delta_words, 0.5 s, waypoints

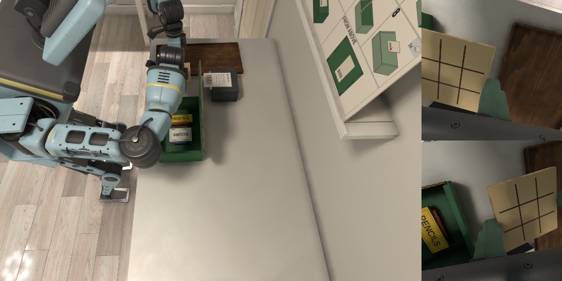R -107 791 686, -2 95 31, -5 -31 95, 0. L -118 789 816, 1 99 -12, -9 12 99, 0. Base. Camera 898, 3 87 48, 100 -3 0

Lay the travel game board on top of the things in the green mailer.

R right 8 up 1 near 105 tipaway 1 open 1 L right 12 up 2 near 114 tipnear 1 open 1
